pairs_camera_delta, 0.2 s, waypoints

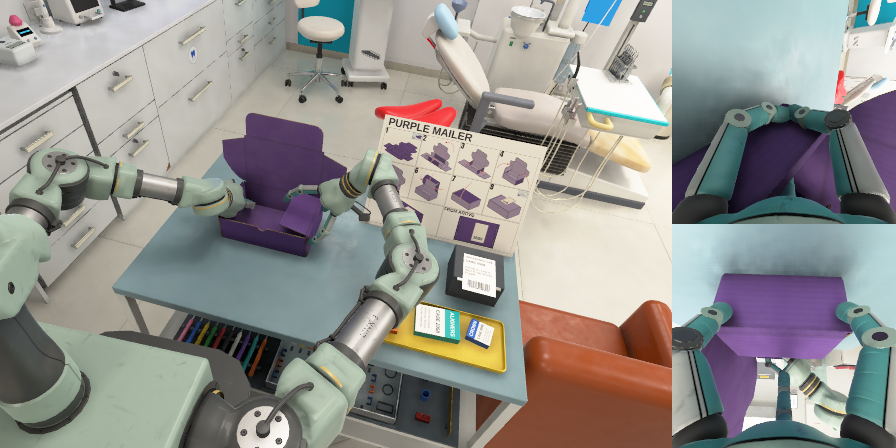R -68 -22 1064, -64 41 65, -57 30 -76, 124, tips 0 -70 147, 61 35 147, -61 35 147. L -271 -66 1162, 5 -2 100, -20 -98 -1, 5, tips 0 12 144, 5 2 139, -13 -5 143. Base. Camera 809, 9 -72 -69

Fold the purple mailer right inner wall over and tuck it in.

R: position x=+1 y=+0 z=+2 rotation rx=-0.1 ry=-0.4 rz=+0.2 grip=+1 thumb thumb_x=+0 thumb_y=+0 thumb_z=+0 index index_x=-1 index_y=-1 index_z=+0 middle middle_x=+0 middle_y=+0 middle_z=+0 | L: position x=-3 y=+11 z=+12 rotation rx=+1.5 ry=+1.1 rz=+0.7 grip=+7 thumb thumb_x=+0 thumb_y=-21 thumb_z=-14 index index_x=-20 index_y=+6 index_z=-15 middle middle_x=+27 middle_y=+13 middle_z=-20 | base forward=+0 left=+0 turn_left=+0.0
